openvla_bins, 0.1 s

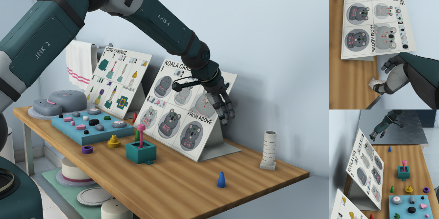R 180 24 1144, 38 92 12, 31 -25 92, 48, tips 15 15 125, 21 78 125, 4 78 125. Base. Camera 1285, 1 -96 -27

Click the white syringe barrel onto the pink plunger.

147 130 128 127 129 127 129 128 128 128 128 128 128 128 128 128 128 128 128
